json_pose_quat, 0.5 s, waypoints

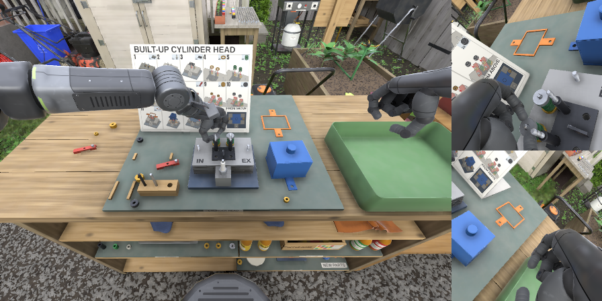R 369 -327 247, 0 0 -100, 97 26 0, 16, tips 18 25 106, 17 68 108, 6 43 74, -10 40 66, -22 39 59. L 492 29 101, -5 -4 -100, -77 64 2, 9, tips 18 -30 107, 18 -63 109, 6 -45 62, -10 -43 56, -22 -42 51. Base. Head 0 45. Camera 72 -3 493, 68 0 -73, 0 -100 0
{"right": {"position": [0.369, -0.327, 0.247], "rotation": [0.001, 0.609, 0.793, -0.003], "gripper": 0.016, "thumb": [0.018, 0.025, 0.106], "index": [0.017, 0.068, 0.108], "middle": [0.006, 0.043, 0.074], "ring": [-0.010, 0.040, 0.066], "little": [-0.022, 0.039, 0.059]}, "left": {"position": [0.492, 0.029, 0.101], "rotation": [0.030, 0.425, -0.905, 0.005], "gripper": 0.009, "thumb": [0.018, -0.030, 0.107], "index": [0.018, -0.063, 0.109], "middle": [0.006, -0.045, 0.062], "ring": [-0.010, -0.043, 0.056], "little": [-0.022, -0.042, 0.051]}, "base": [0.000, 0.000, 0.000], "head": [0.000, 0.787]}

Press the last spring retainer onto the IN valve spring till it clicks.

{"right": {"position": [0.369, -0.328, 0.246], "thumb": [0.018, 0.025, 0.107], "index": [0.018, 0.068, 0.108], "little": [-0.021, 0.039, 0.059]}, "left": {"position": [0.493, 0.029, 0.102], "rotation": [0.029, 0.426, -0.904, 0.007], "gripper": 0.017, "thumb": [0.017, -0.025, 0.107], "index": [0.017, -0.067, 0.108], "middle": [0.006, -0.045, 0.065], "ring": [-0.010, -0.042, 0.057], "little": [-0.022, -0.041, 0.052]}}
